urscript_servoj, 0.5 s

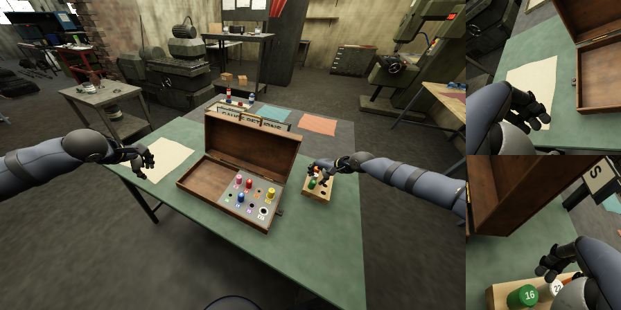R joints 76 64 -98 82 88 -32 -2, 602 -387 114, 0 0 -100, 94 34 0, 40, tips 15 19 125, 24 74 125, 6 74 125, -10 40 66, -21 39 60. L joints 83 74 -81 123 61 -70 53, 500 302 274, 0 0 -100, -100 0 0, 34, tips 15 -22 124, 21 -72 125, 4 -71 125, -13 -73 122, -28 -74 109. Torso joints 821. Base. Head 0 42. Camera 133 0 679, 74 0 -67, 0 -100 0
servoj([1.3348, 1.1117, -1.7103, 1.4262, 1.5317, -0.5644, -0.0303]) # right
rq_move(150) # right
set_thumb([0.015, 0.019, 0.125]) # right
set_index([0.024, 0.074, 0.125]) # right
set_middle([0.006, 0.074, 0.125]) # right
set_ring([-0.010, 0.040, 0.066]) # right
set_little([-0.021, 0.039, 0.060]) # right
servoj([1.4496, 1.2971, -1.4075, 2.1537, 1.0642, -1.2131, 0.9303]) # left
rq_move(164) # left
set_thumb([0.015, -0.022, 0.124]) # left
set_index([0.021, -0.072, 0.125]) # left
set_middle([0.004, -0.071, 0.125]) # left
set_ring([-0.013, -0.073, 0.122]) # left
set_little([-0.028, -0.074, 0.109]) # left
set_torso([0.821])
set_base([0.000, 0.000, 0.0000])
set_head([0.0026, 0.7327])

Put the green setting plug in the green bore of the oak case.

servoj([1.2611, 1.0712, -1.7095, 1.3638, 1.5404, -0.4967, -0.0604]) # right
rq_move(149) # right
set_little([-0.021, 0.040, 0.059]) # right
servoj([1.4495, 1.2995, -1.4072, 2.1552, 1.0650, -1.2125, 0.9295]) # left
set_thumb([0.015, -0.023, 0.124]) # left
set_base([0.000, 0.000, 0.0002])
set_head([0.0052, 0.7329])
